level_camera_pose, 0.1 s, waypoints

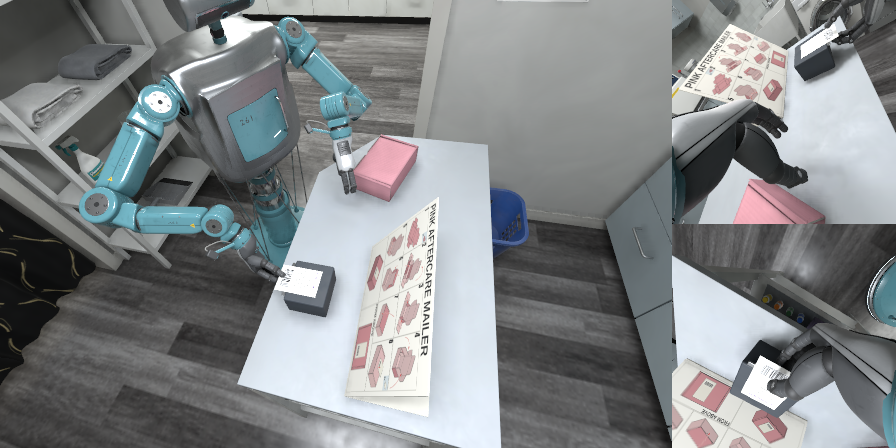R -208 756 382, 86 17 -48, -15 99 8, 26, tips 15 26 125, 21 67 126, 4 68 125. L -27 708 681, -1 100 3, -30 -3 95, 65, tips 15 -7 125, 22 -87 125, 4 -87 125. Base. Camera 833, -6 81 59, 100 8 0
R448689346586517452485599508026t500500500i500500500m500500500 L493677420499600503470497595065t500500500i500500500m500500500 B500500500

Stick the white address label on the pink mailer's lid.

R448689346586517452485599508017t500504500i500494500m500495500 L493677420499600503470497595066m500500499
